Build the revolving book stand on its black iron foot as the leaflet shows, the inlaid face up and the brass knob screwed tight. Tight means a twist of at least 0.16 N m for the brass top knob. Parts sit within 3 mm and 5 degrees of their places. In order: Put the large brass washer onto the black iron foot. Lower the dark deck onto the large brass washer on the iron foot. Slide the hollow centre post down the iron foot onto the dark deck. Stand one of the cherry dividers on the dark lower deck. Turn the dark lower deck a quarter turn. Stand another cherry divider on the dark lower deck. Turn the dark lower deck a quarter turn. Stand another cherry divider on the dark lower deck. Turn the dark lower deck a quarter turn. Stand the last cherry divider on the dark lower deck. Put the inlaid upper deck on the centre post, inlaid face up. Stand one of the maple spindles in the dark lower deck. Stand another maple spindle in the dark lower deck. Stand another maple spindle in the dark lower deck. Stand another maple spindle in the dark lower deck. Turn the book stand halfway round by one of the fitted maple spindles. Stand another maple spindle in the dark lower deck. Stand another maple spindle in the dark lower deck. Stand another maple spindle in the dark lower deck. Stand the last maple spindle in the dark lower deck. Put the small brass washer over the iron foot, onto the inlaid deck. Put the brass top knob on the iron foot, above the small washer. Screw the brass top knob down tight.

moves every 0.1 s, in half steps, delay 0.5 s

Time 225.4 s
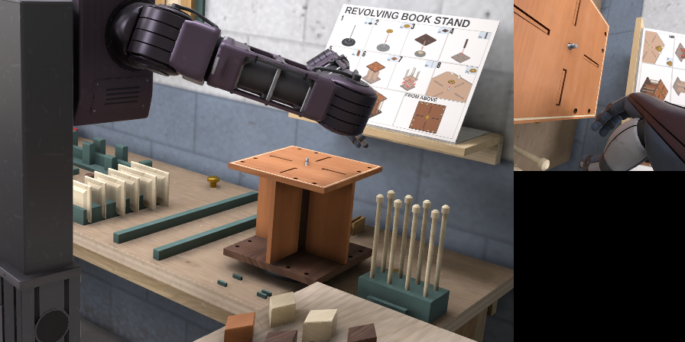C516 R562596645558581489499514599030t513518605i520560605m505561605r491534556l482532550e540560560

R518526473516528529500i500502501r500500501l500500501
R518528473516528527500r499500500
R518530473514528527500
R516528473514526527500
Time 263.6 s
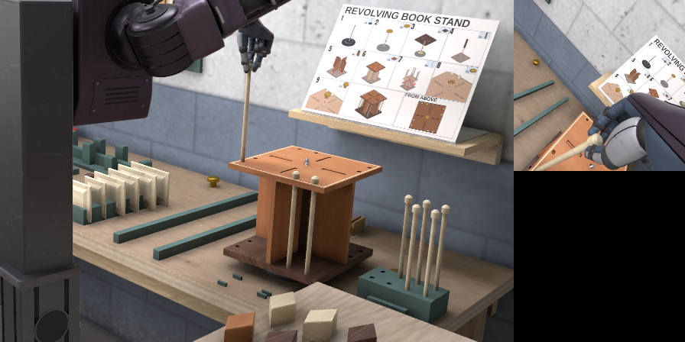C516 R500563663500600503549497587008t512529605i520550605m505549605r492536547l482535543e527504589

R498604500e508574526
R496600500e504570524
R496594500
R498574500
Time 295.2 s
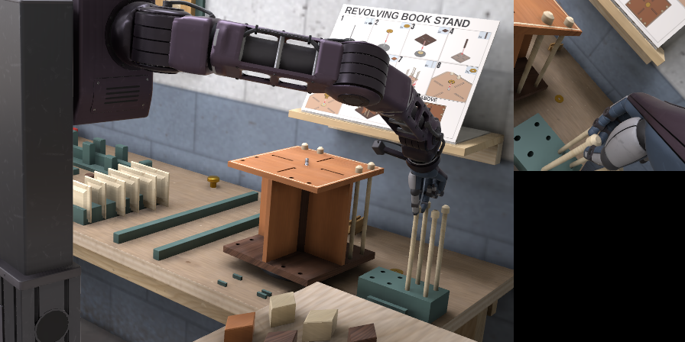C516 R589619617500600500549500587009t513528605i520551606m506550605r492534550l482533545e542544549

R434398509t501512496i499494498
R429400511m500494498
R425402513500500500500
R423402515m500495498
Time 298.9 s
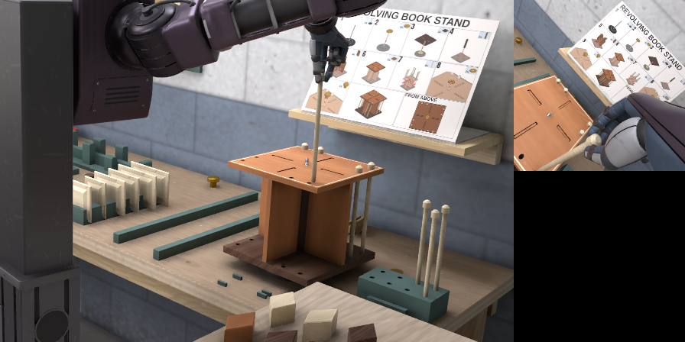C516 R536560631501600503549497587008t513529605i520551605m505549604r492536547l482535543e537511543

hold
hold
R498500502
R498496502
R498492502500500500500
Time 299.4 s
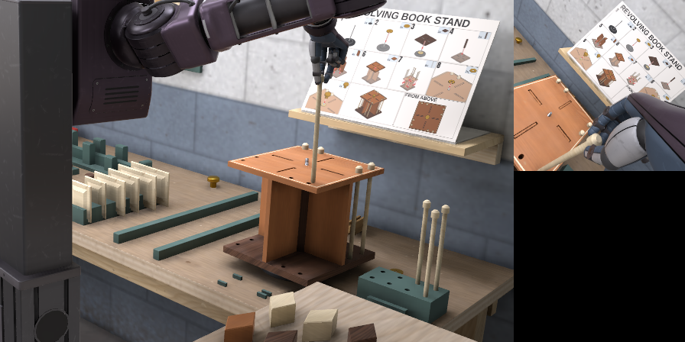C516 R536560631501600503549497587008t513529605i520551605m505549605r492536547l482535543e537511543

R498490500t500509497i499494498m500496498
R498490500t500507498i499495498m500497498
hold
Rt500508498m500497499
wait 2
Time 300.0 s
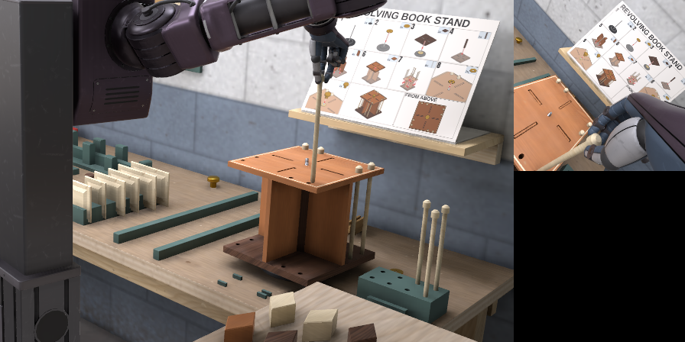C516 R536559631501600503549497587008t513529605i520551605m505549605r492536547l482535543e536511542

R490500497
R483500493
R481500491
R483500491
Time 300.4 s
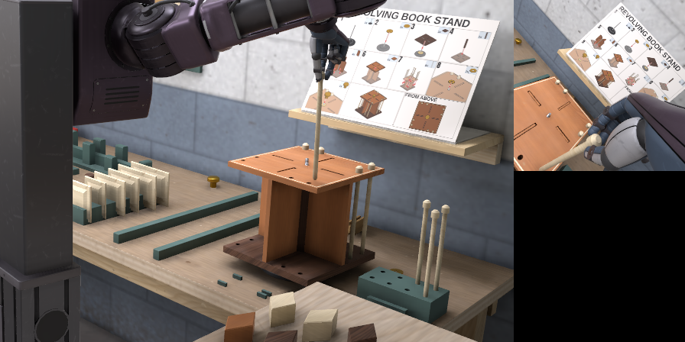C516 R536558631501600503549497587009t512528605i520551605m505549605r492536547l482535543e536511542

hold
hold
hold
R502502498
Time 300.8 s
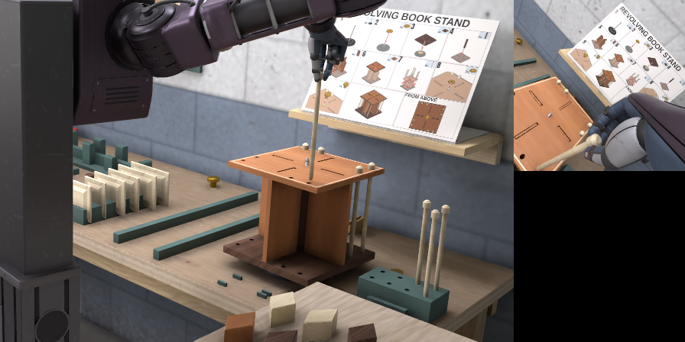C516 R534559630501600503549497587009t512528605i520551605m505549605r492536547l482535543e536511542

R506502496
Rt502509498
R500502500
R498504500
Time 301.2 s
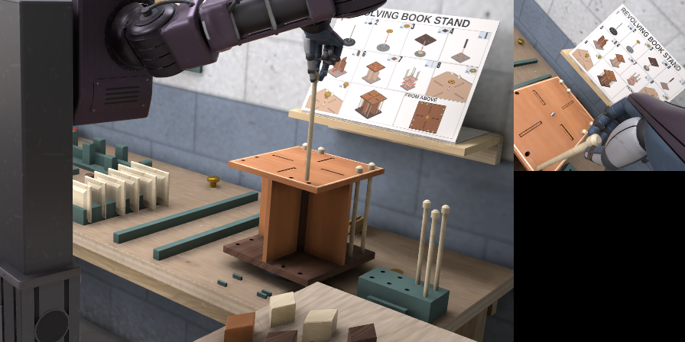C516 R533559629501600503549497587009t512528605i520551605m505549605r492536547l482535543e536511541

R498508502
R498508500
R496508500
R496508500
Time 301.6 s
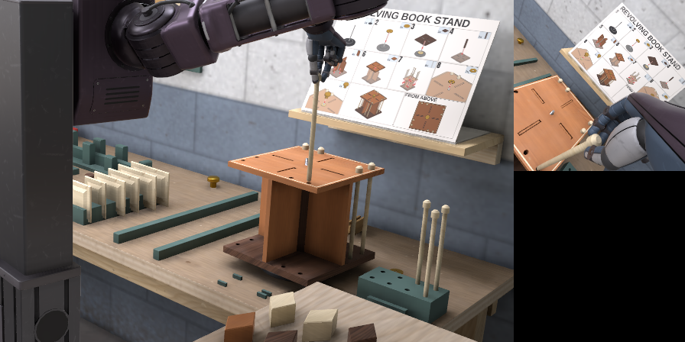C516 R534559628501600503549497587009t513529605i520551605m505549605r492536547l482535543e536512540

Rt501510496i499494498m500496498
Rt501512496
hold
hold
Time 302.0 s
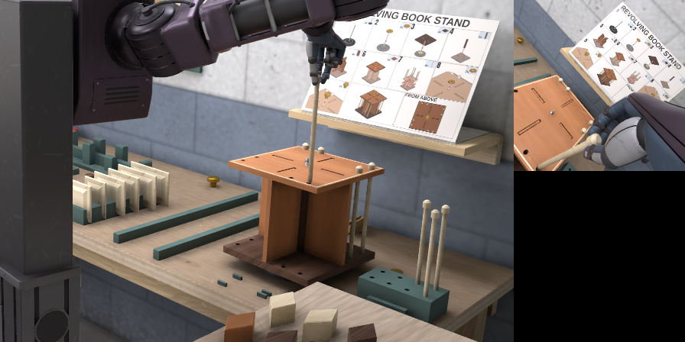C516 R534560628501600504549496587008t513529605i520551605m505549605r492536547l482535543e536512540

R498500502
R498496502
R500492502e496490496
R498488500
hold
R496494500
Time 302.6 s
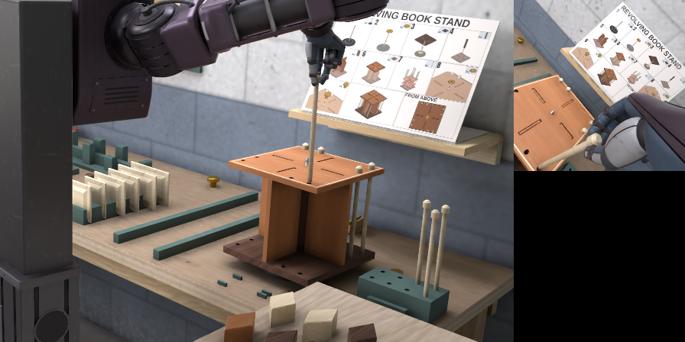C516 R534560628501600504549496587008t513529605i521551605m505548604r492536547l482535543e536512540

hold
hold
hold
R494502502
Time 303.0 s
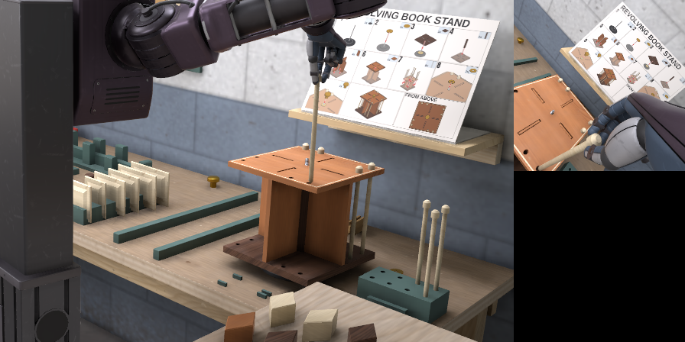C516 R534559628501600503549497587008t513529605i521551605m505549604r492536547l482535543e536511540

R492504503
hold
hold
R498504502
R498506500
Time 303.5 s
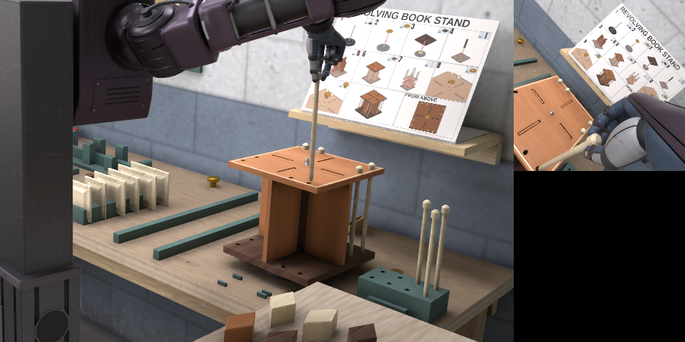C516 R534559628501600503549497587008t513529605i521551605m505549604r492536547l482535543e536511540

R496508500
R496508500
hold
R498502502
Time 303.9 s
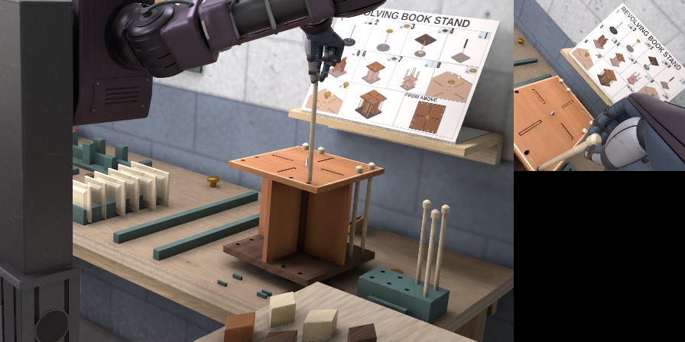C516 R533559628501600503549497587008t513529605i521551605m505549604r492536547l482535543e536511540

hold
hold
hold
R500518504498500502500
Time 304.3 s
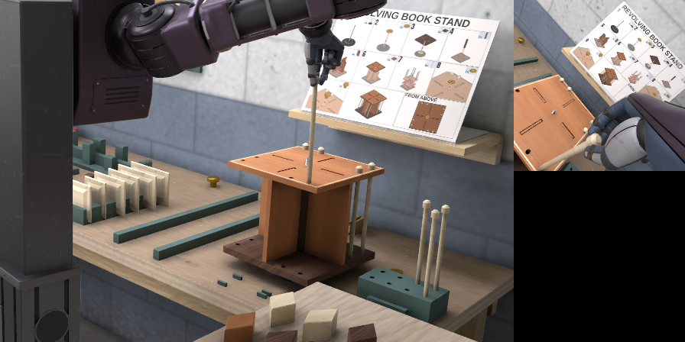C516 R533561628501600503549497587008t513529605i521551605m505549604r492536547l482535543e536511541

R503540508496500502500
R503564510496500502500
R503578508496500502500
R500592506e515536515
R498600502e514542521
R496604500
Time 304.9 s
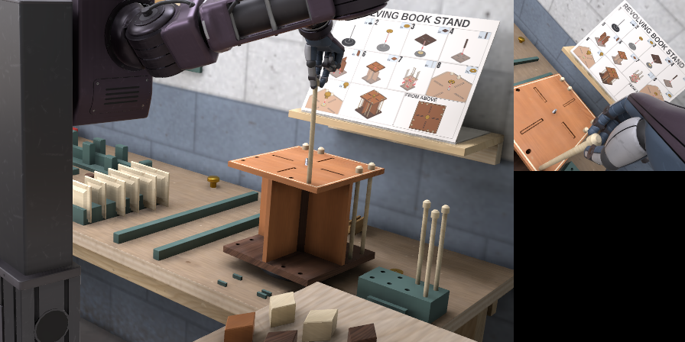C516 R534564629500600502549498587008t513529605i521551605m505549604r492536547l482535543e537513542

R496604500
R496600500
R496594500
R496574500
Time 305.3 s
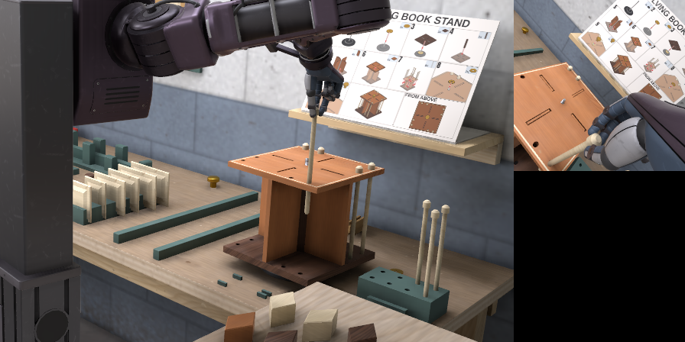C516 R535582630499600500549500587008t513529605i521551605m505549604r492536547l482535543e540520546

R496554500e503530512
R496536500
R498526500t501509497i499495498m500497499
R498516500t500503500i499498500m500499500
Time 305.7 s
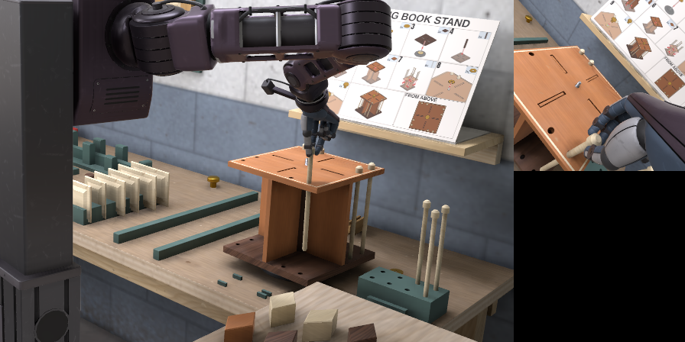C516 R534602630499600500549501587008t513529605i521551605m505549604r492536547l482535543e542531550

Rt500499500i500501500m500501500
Rt500497500i500503500m500503500
Rt500495500i500505500m500506500
Rt500492499i500509500m500509500r500500501l501498502
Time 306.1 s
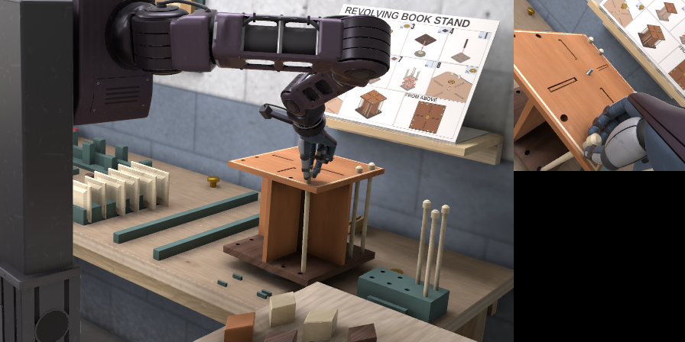C516 R534610630499600500549500587008t513529605i521551605m505549604r492536547l482535543e543536552

Rt500494499i500505500m500507500r500498505l501498503
Ri500502500m500503500r500500504l500499504
Rt500499500m500501501r500499503l500499503
Rm500500501r500500502
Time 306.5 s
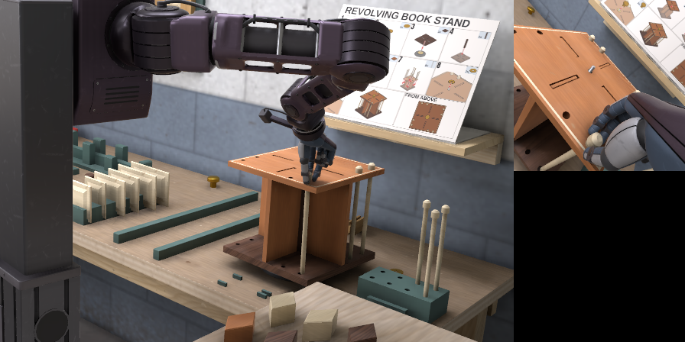C516 R534611630499600501549500587014t512526605i521554605m505552604r492536547l482535543e543537552

Ri499499500l500500501
Rr500500502l500500501
Rl500500501
Rr500500502l500500501
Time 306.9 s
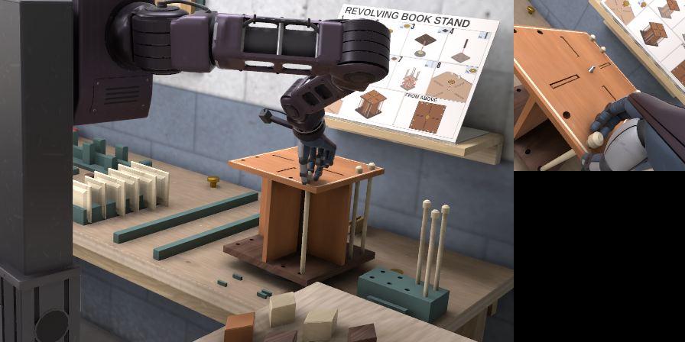C516 R534611630499600501549500587026t512520604i521559605m505558605r492534552l482533547e543537552

R494496506l500500502
R489492517500500498500
R488490525
R488490525498500498500
R494492523
R497496520500500498500
R501498516
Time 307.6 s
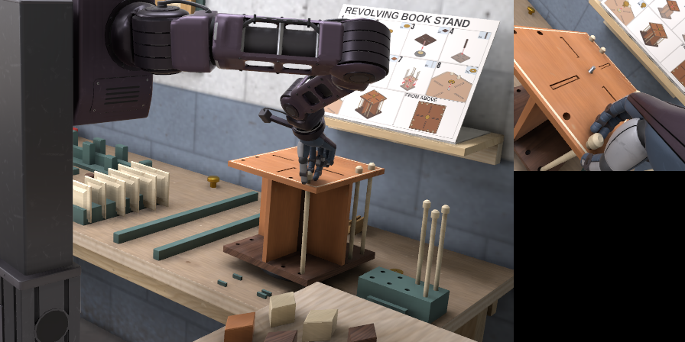C516 R534611631499600501549500587025t512520604i520558605m505558605r492534555l482533550e543536553

R501500510
R500500504
R500500500
hold
